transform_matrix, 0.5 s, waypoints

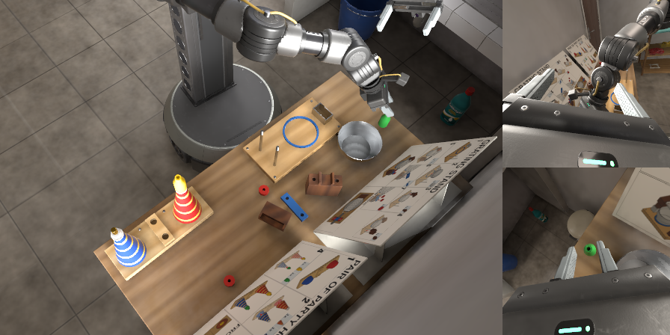R 650 183 93, 37 46 -81, 78 -63 0, 38. L 572 203 337, 44 -89 -14, -83 -34 -43, 110. Camera 1007 -595 1190, -34 27 -90, 57 82 3
right matrix: 0.512 0.776 0.368 0.650 0.629 -0.630 0.455 0.183 0.585 -0.002 -0.811 0.093; gripper: 0.038
left matrix: -0.339 -0.834 0.436 0.572 -0.304 -0.341 -0.889 0.203 0.890 -0.434 -0.138 0.337; gripper: 0.110

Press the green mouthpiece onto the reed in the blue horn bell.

right matrix: 0.511 0.775 0.372 0.655 0.624 -0.632 0.459 0.184 0.591 -0.003 -0.807 0.077; gripper: 0.029
left matrix: -0.339 -0.833 0.436 0.572 -0.305 -0.341 -0.889 0.202 0.890 -0.435 -0.139 0.337
